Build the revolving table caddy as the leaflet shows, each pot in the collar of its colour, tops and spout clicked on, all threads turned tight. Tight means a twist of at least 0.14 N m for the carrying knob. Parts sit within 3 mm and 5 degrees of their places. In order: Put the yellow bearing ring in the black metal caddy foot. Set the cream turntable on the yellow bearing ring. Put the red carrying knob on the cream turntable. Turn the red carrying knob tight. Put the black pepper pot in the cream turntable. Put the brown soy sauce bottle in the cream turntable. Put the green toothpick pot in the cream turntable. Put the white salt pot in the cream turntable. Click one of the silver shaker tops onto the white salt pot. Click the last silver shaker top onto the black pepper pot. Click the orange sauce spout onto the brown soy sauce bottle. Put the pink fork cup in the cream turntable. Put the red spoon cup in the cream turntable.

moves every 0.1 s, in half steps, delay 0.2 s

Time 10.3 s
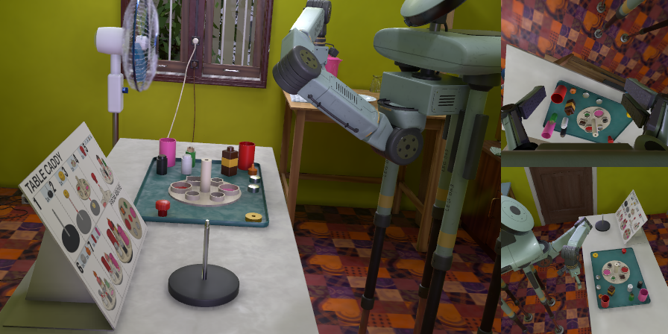C517 R554570690500600500543500410120e534542608

hold
B502502496
B507508485
B515517471
B522524458
B528530447
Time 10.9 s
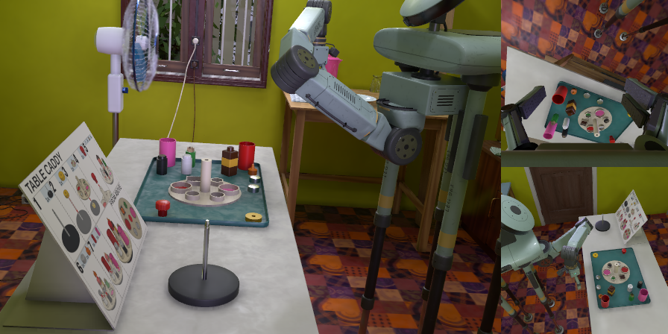C517 R554570691500600500539500408120e531542610

B532534439
B533535437
B533534437
B532532440
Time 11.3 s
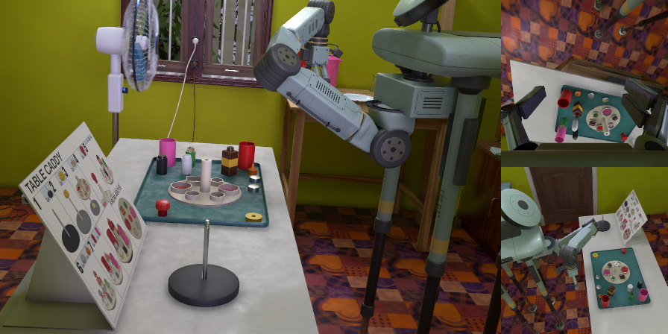C517 R556570690500600500522500402120e519542615

B528529447
B522524458
B515516470
B507508484
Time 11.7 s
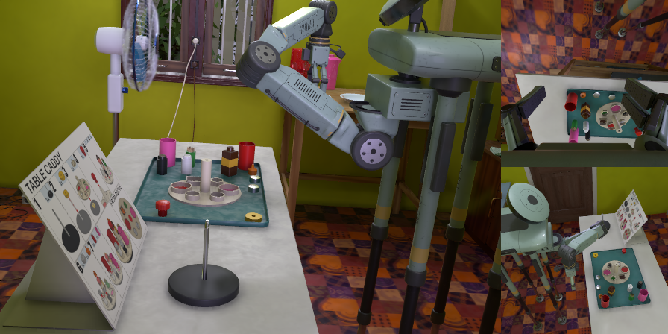C517 R557570690500600500505500400120e508542621

hold
hold
hold
hold
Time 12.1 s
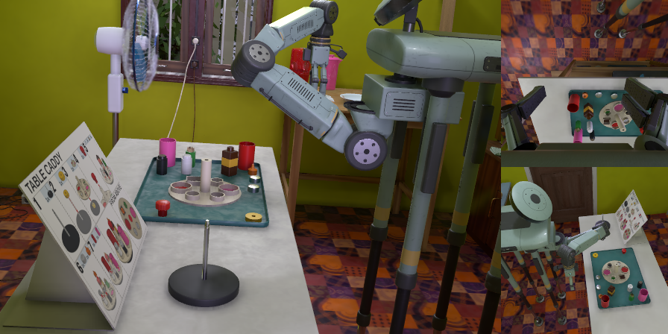C517 R558570690500600500503500400120e507542623

hold
hold
R486502485
R471508469500500500460
R454520450500500500460
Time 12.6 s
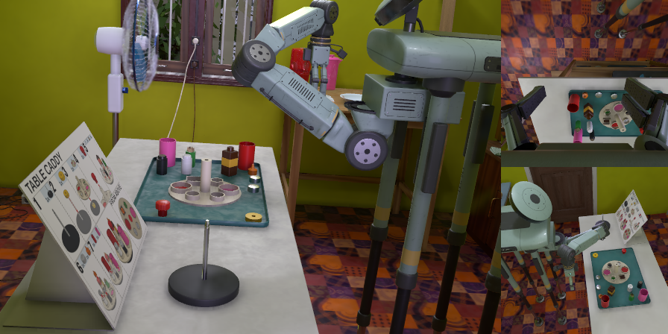C517 R557570689500600500503500400120e506542621

R443532438500500500460
R439540432500500500460e480542406
R438544430498500499460e496526389
R436544429498500499460e510518379
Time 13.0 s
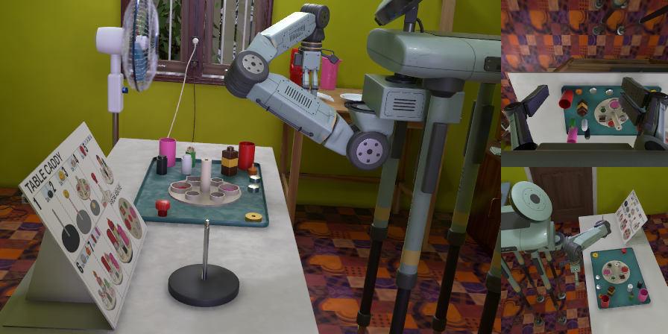C517 R547576678500600501503501400105e501551605

R439542432500500500462e522514383
R439544432e528518387
R441544431e539514393
R445544428e549510394
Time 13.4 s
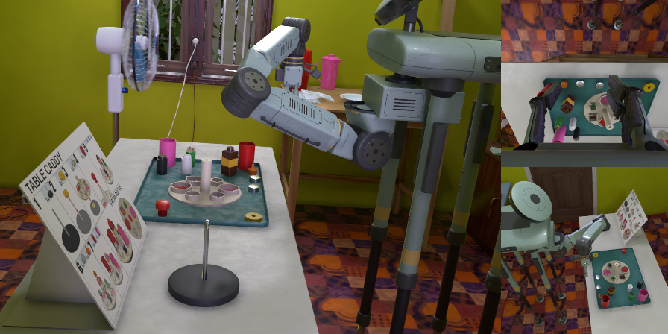C517 R533586662500600501503501400069e506556579

R448546423e556514399
R456546419e566512402
R460546419e567520411
R468546415e575516418
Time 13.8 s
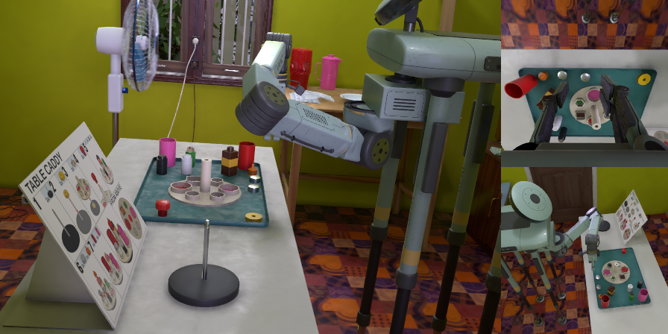C517 R522596646501600501503501400054e518560556

R475546413e578524421
R483546409e592516424
R489546409e596520431
R494546407497500501500e604512439
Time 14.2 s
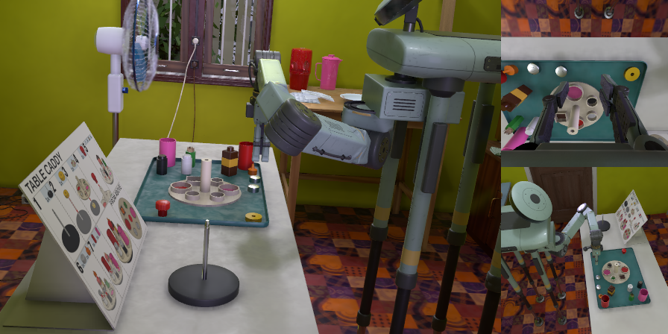C517 R516606627501600501503501400054e536565538

R497544410e598522449
R498546408e592542455
R498544419e578550465
R498538438
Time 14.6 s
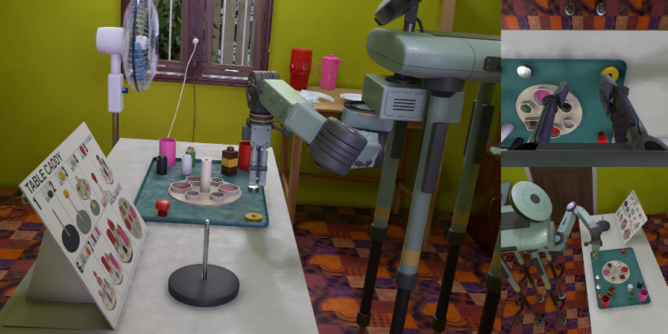C517 R515617606500600501503500400054e559572526

R499528460
R498514482
hold
R500500500
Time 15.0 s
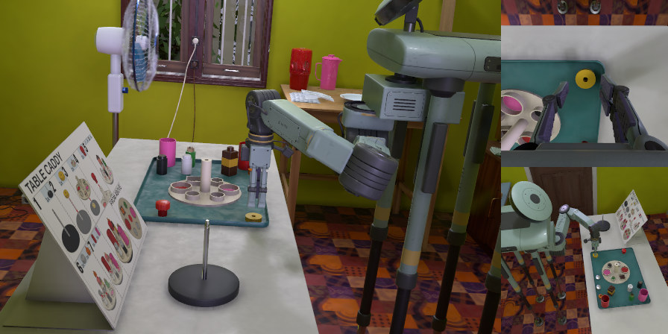C517 R515624594500600500503500400054e568578523

hold
hold
hold
hold
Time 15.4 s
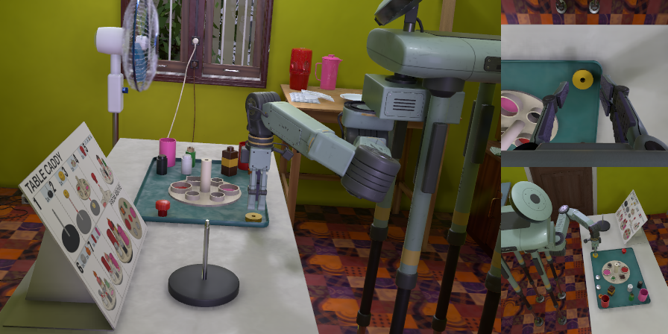C517 R515624594500600500503500400054e568578523

R499518504
R497536503
R499544504
R499542502
R499530502
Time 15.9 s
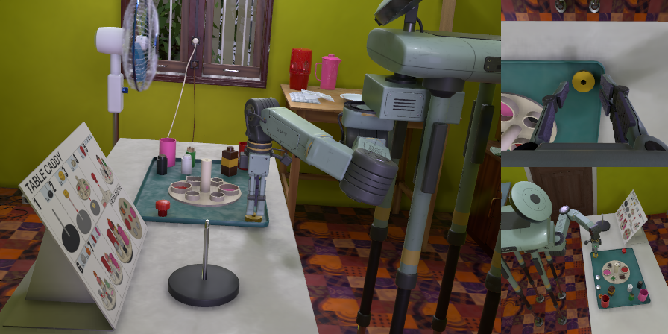C517 R514631595500600500503500400054e567581523

R499516502
R499516502502500501460
R500516500504500499460
R500514500504500499460
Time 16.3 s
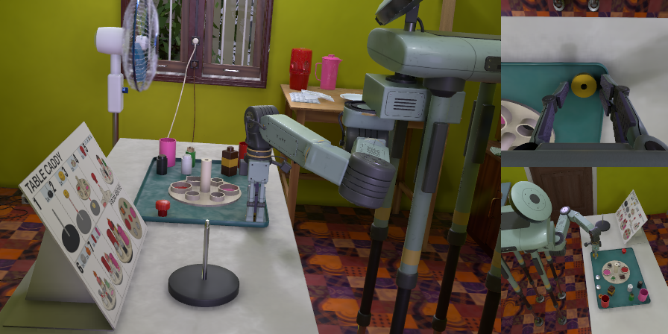C517 R514633595500600498503498400054e566582523

R499514504506500500460
R499514508507500498460
R500516506507500498490
R500516506506500500490
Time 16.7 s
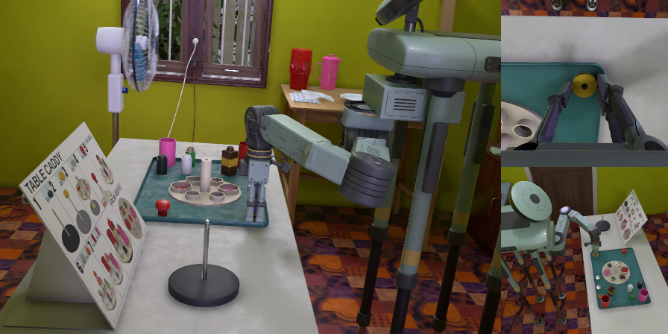C517 R514633594500600497503497400043e566581523

R500516506506500500490
hold
hold
R501514504
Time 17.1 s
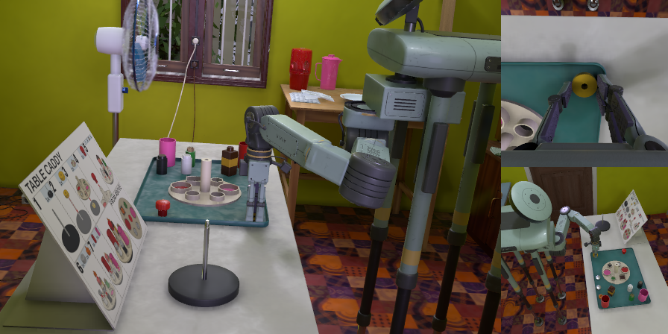C517 R514633594500600498503498400042e567582523

hold
hold
R501492504
R499466497503498499500
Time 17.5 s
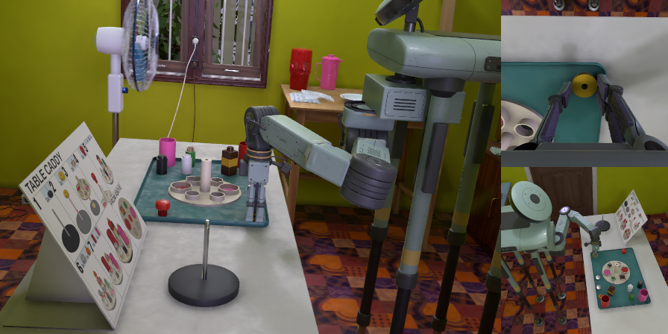C517 R514633594500600499503499400042e567582522

R493440472500490500500
R487432445500480500500e551440499
R481436426500472500500e563436501
R477442414500468500500e559458501
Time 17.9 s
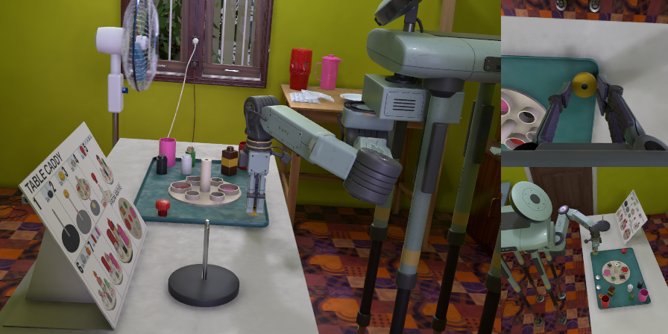C517 R513623589500600500511500401042e573575522

R476450409500466500500e555456506
R477454407500466500500e553444512
R477454407498466499500e537456511
R476456405498466499500e523474508
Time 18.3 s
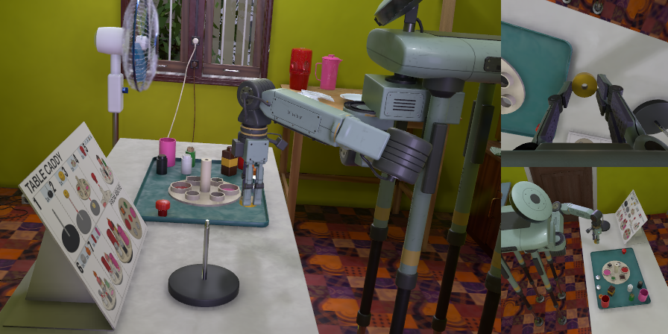C517 R508610567500600501538501408042e585565524

R474458404497464501500
R475458407497464501500
R474458409500466500500
R475460407500466500500
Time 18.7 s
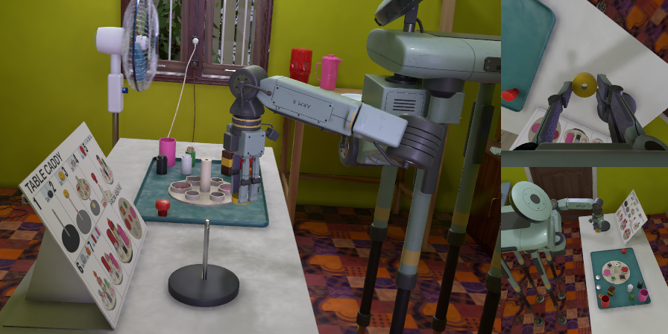C517 R503601548500600500559500419042e588560525

R476462405497466501500
R478466412496468501500
R480476430498474499500
R487488453498482499500
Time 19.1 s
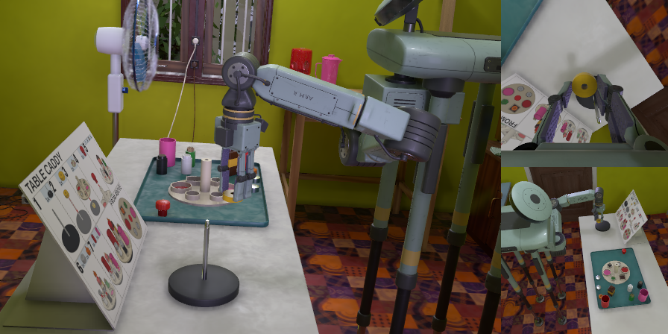C517 R499593528500600501577501437042e585556527

R493496477497490501500
hold
hold
hold
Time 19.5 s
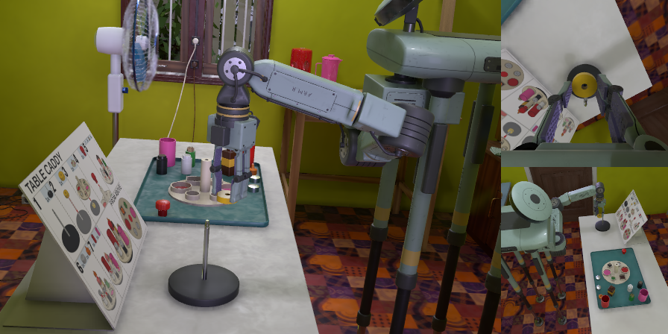C517 R497591521500600500583500444042e584556527

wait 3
R488504485
R478508467
R470512453
R467512448
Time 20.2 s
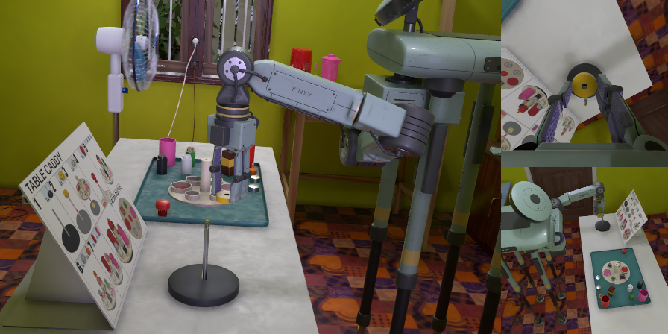C517 R495591519500600500583500444042e581556527

R473508457
R481506470
R488506481
R491508489
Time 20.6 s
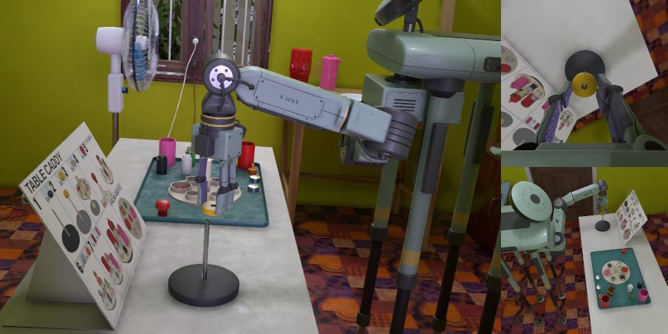C517 R489593509500600501583500444042e574558527

R496512494
R499516497
R500518500
R500518500e504500499
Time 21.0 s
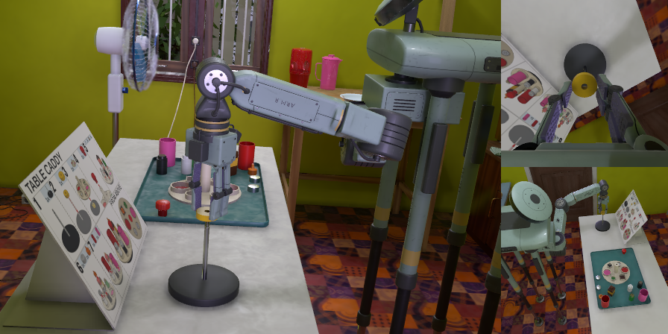C517 R488596507500600500583500444042e573559526

R500510500e504500499
hold
hold
hold
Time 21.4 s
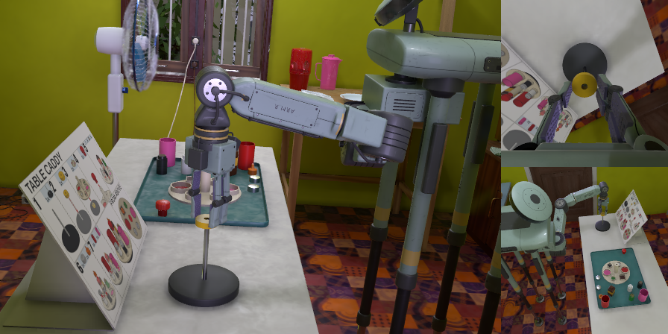C517 R488598507500600500583500444042e574560526

R500510500
R500522500
R500530500501500498500
R500536500503500497500
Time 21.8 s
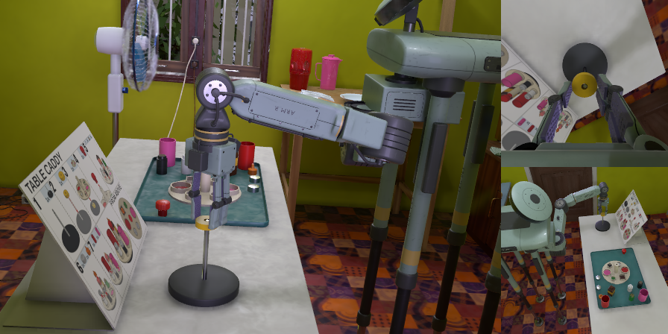C517 R488600507500600500583500444042e574561526

R498542499508500494500
R499538497513500492500
R497538497516500491500
R497536497515500488500e469508504
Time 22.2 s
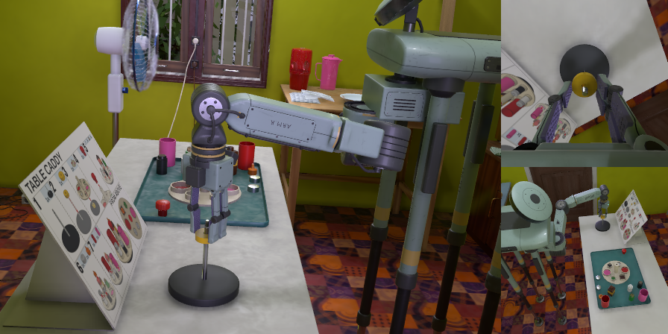C517 R488608507504600506583500444042e571565525

R496532499514500490500e470496507
R496530499514500490500e473508505
R497532497514500490500e469518504
R497536497513500492500e469514504
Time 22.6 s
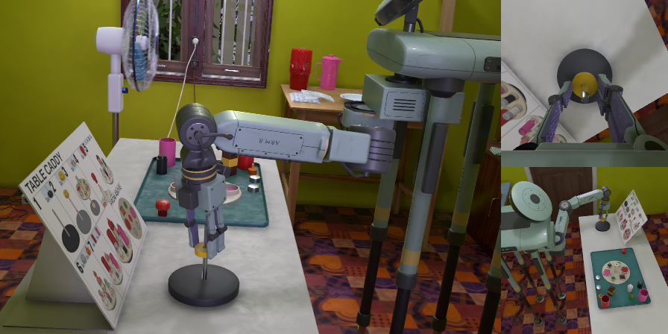C517 R487616506513597519583500444041e565567525

R496542499508500494500e482508504
R498548499503500497490e492512499
R498544499e497516497
R498532499e501514496
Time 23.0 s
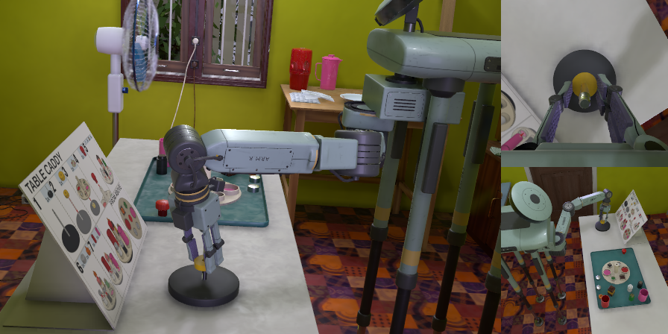C517 R487624506517595525583500444040e560570526

R498516499e501508498
R498506499e496502501
hold
hold
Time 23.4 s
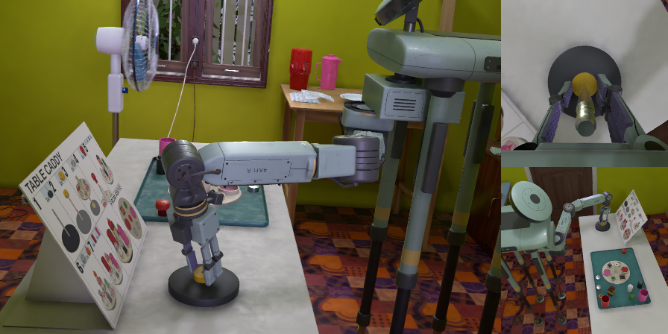C517 R487628506517595525583500444040e560572526

hold
hold
R498500499500500500514
hold
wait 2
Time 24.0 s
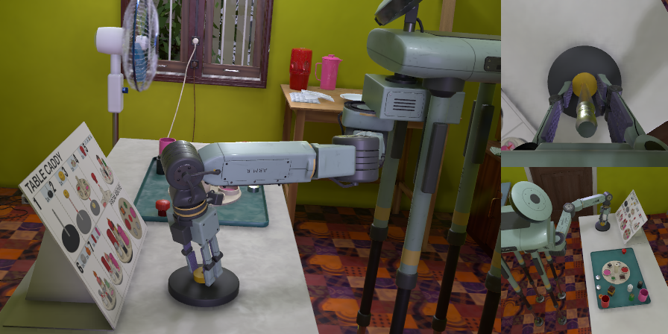C517 R487628506517595525583500444042e560572526

hold
hold
hold
hold
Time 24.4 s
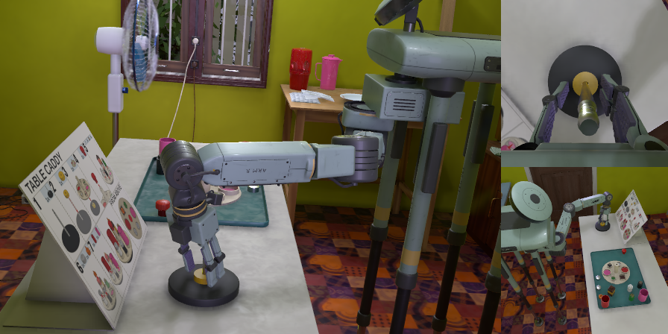C517 R487628506517595525583500444054e560572526

R500478500
R500452500
R500432500
R500426500
R500422500
